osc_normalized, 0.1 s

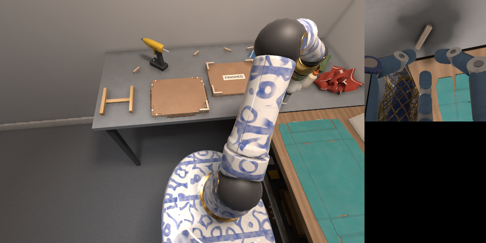R 440 -343 73, 1 0 -100, -69 -73 -1, 28, tips 0 -22 146, 19 11 146, -19 11 146. Base. Head -6 60. Camera 6 144 702, 49 -5 -87, -10 -100 0

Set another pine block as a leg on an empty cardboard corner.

[0.017, -0.004, -0.070, 0.001, 0.000, 0.006, 0.60, 0.000, 0.000, 0.000, 0.000, 0.000, 0.000, 0.000, 0.000, 0.000, 0.000, 0.000, 0.000, 0.000, 0.000]
